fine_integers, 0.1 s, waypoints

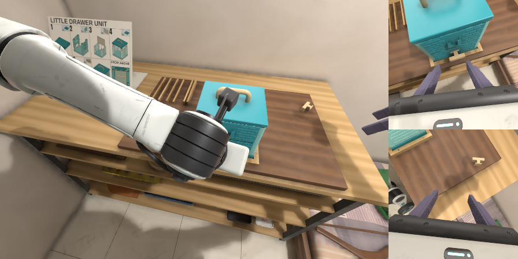R 480 -518 150, 32 27 -91, 63 -78 -1, 86. L 396 -60 123, 51 -22 -83, -39 -92 0, 74. Base. Camera 149 -1 487, 67 -1 -74, -1 -100 0
48004,-51800,14960,-27637,-9660,-5927,8614,39597,-5970,12276,28414,-5723,8644,7374,0,0,0

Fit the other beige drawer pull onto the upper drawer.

50083,-58236,11078,-28954,-8552,-4411,8657,40339,611,16694,28081,-6944,8065,7374,-9,-2,5
